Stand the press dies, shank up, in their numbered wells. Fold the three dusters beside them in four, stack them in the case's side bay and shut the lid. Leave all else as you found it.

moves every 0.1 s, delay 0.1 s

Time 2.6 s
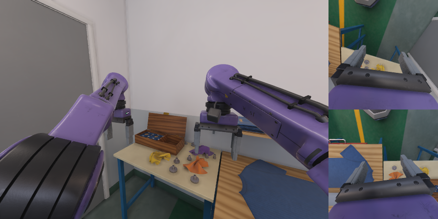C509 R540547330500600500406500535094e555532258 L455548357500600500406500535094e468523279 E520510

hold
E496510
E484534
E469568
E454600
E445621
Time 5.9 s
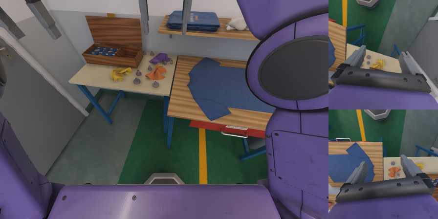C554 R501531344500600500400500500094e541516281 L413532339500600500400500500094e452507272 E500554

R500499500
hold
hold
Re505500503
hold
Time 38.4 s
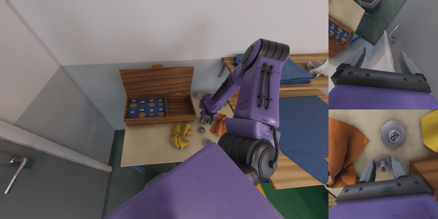C554 R575681354500600500400500496045e576545333 L371532278500600500415500448094e440508241 E469554

R500500500500500500460
R500500500500500500490
R500500500500500500490
R500500500500500500490
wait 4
R500496500
R500492500
R500485500
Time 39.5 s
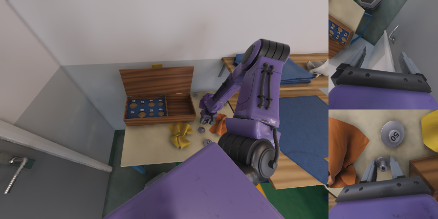C554 R575681354500600500400500496039e576545333 L371532278500600500415500448094e440508241 E469554

R500481499
R500479499
R499480500
R499484499
R500489500
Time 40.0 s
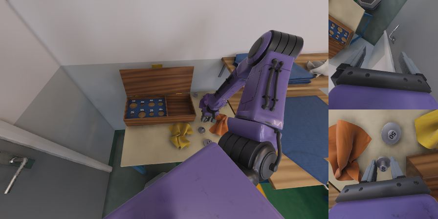C554 R575673354500600500400500496039e576538330 L371532278500600500415500448094e440508241 E469554

R500494500
hold
hold
hold
R500496500
R500492500
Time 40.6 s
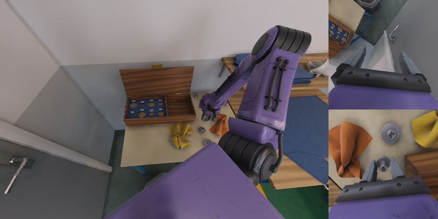C554 R575671354500600500400500496039e576536328 L371532278500600500415500448094e440508241 E469554

R500488500
R500486499500501499500
R500487500
R500490500
hold
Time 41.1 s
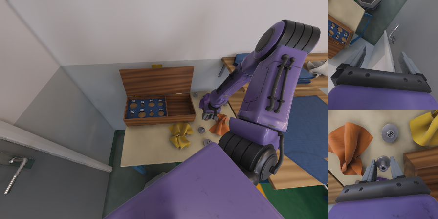C554 R575666354500600500400500496039e575532326 L371532278500600500415500448094e440508241 E469554

hold
R500499500
hold
hold
R499496499
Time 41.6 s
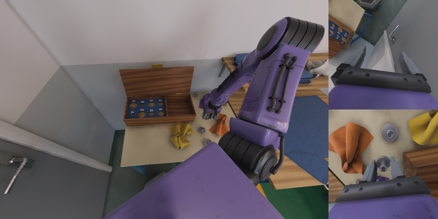C554 R575665354501600500400500497039e575531325 L371532278500600500415500448094e440508241 E469554

R500493499
R500488499
R500486500
R499488500
R500491500
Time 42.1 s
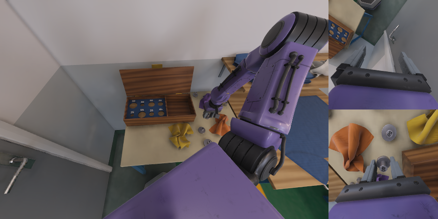C554 R575661354500600500400500497039e575528323 L371532278500600500415500448094e440508241 E469554

R500495500
hold
hold
R500496499
R500492499
R499488499501499501500
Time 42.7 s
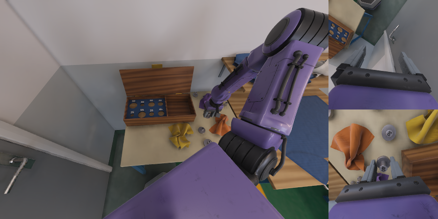C554 R575659354501600500400501497039e576526322 L371532278500600500415500448094e440508241 E469554

R499486500
R500488500
R500490500
hold
hold
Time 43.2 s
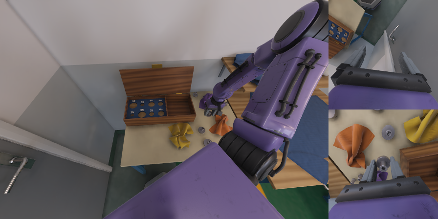C554 R575654354500600501400500496039e576523318 L371532278500600500415500448094e440508241 E469554

hold
R497499502
R492499504e498501502
R483499507e492502505
R475499510500499500500e487502508
R468499514e481502511
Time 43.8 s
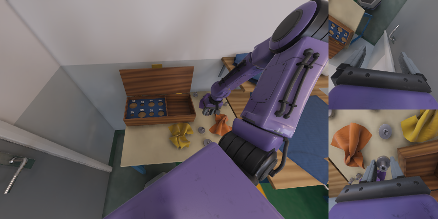C554 R572654355500600501400500496039e575523319 L371532278500600500415500448094e440508241 E469554

R464498516500499500500e479503511
R463498516500499500500
R462498516500498500500
R462498516
R462499516
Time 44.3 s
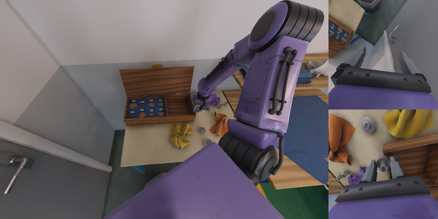C554 R555653363500600500400500494039e566524323 L371532278500600500415500448094e440507241 E469554

R462499517500499500500
R462499517
R462498517500498501500
R462498516
R462498516
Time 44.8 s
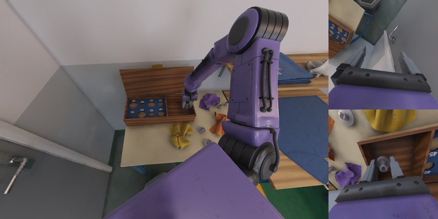C554 R538653370500600500400500492039e555527328 L371532278500600500415500448094e440507241 E469554

R462498516501499500500
R462498517
R462498517500498500500
R462499517
R462500516
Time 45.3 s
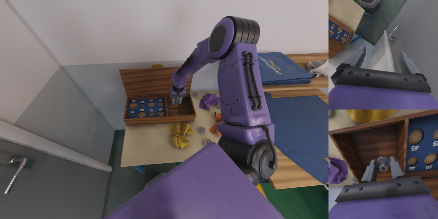C554 R521652378500600500401500490039e545531331 L371532278500600500415500448094e440508241 E469554

R462501515501499500500
R462503514
R462507512
R464510510
R469511508
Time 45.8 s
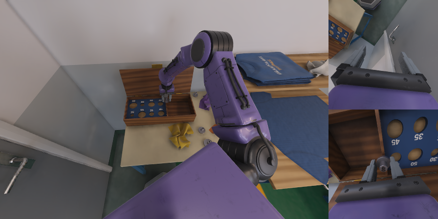C554 R503654385501600500401501489039e534539333 L371532278500600500415500448094e440508241 E469554

R474510506
R482508504
R488505503
hold
hold
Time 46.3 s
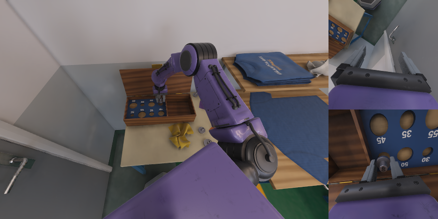C554 R494658387500600500401500489039e527547334 L371532278500600500415500448094e440507241 E469554

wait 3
R500502500
R500505500
R500510499500502500500
R500513500500503500500
R501514500
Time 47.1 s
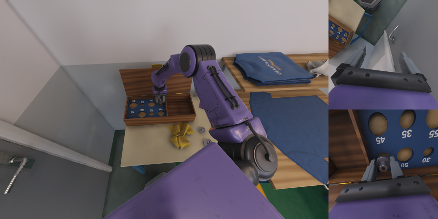C554 R493660387500600500401500489039e526548335 L371532278500600500415500448094e440508241 E469554

R501512500
R500510499
R500507500
R500505500
R500503500
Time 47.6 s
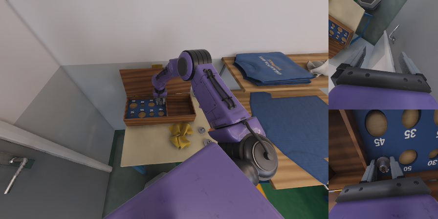C554 R494666387500600500400500491039e525552336 L371532278500600500415500448094e440508241 E469554

hold
hold
hold
R500499500500501500510
R500499500500501500507
